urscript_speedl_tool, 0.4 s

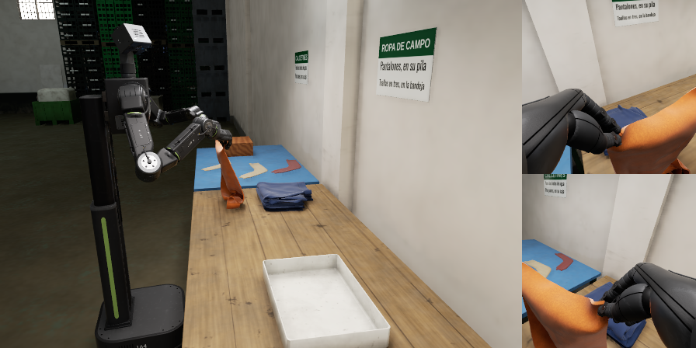R -176 338 1678, -5 81 59, 88 -24 41, 0, tips 13 36 105, 18 45 106, 2 43 107, -10 39 102, -23 39 92. L -238 340 1917, 25 80 -54, -97 24 -8, 0, tips 12 -31 105, 19 -43 106, 6 -42 106, -11 -38 103, -24 -39 92. Base. Camera 1470, 0 28 96, 100 1 0

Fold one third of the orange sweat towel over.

speedl(in_tool([-0.003, -0.003, -0.004, 0.00, 0.00, 0.00]), a=5) # right
rq_move(255) # right
set_thumb([0.000, 0.000, 0.000]) # right
set_index([0.000, 0.000, 0.000]) # right
set_middle([0.000, 0.000, 0.000]) # right
set_ring([0.000, 0.000, 0.000]) # right
set_little([0.000, 0.000, 0.000]) # right
speedl(in_tool([0.006, 0.001, 0.001, 0.00, -0.01, 0.00]), a=5) # left
rq_move(255) # left
set_thumb([0.000, 0.000, 0.000]) # left
set_index([0.000, 0.000, 0.000]) # left
set_middle([0.000, 0.000, 0.000]) # left
set_ring([0.000, 0.000, 0.000]) # left
set_little([0.000, 0.000, 0.000]) # left
set_base([-0.114, -0.167, -0.057])
